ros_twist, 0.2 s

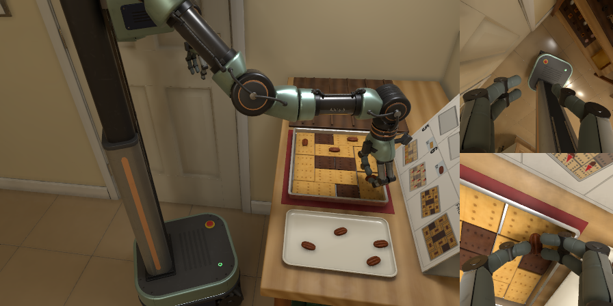R 547 -446 45, 0 1 -100, 4 -100 -1, 12, tips 0 -16 130, 12 13 131, -12 13 131. L 200 244 97, 0 0 -100, 34 -94 0, 45, tips 0 32 145, 12 -30 146, -12 -30 146. Base. Camera 50 -1064 728, 15 77 -62, 97 -23 -6

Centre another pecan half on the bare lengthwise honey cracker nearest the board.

right_twist: {linear: {x: 0.036, y: 0.080, z: -0.002}, angular: {x: 0.00, y: 0.01, z: 0.70}}
right_gripper: {position: 0.000}
right_thumb: {thumb_x: 0.000, thumb_y: 0.000, thumb_z: 0.000}
right_index: {index_x: 0.000, index_y: 0.000, index_z: 0.000}
right_middle: {middle_x: 0.000, middle_y: 0.000, middle_z: 0.000}
left_twist: {linear: {x: 0.000, y: 0.000, z: 0.000}, angular: {x: 0.00, y: 0.00, z: 0.00}}
left_gripper: {position: 0.046}
left_thumb: {thumb_x: 0.000, thumb_y: 0.000, thumb_z: 0.000}
left_index: {index_x: 0.000, index_y: 0.000, index_z: 0.000}
left_middle: {middle_x: 0.000, middle_y: 0.000, middle_z: 0.000}
cmd_vel: {linear: {x: 0.000, y: 0.000}, angular: {z: 0.00}}
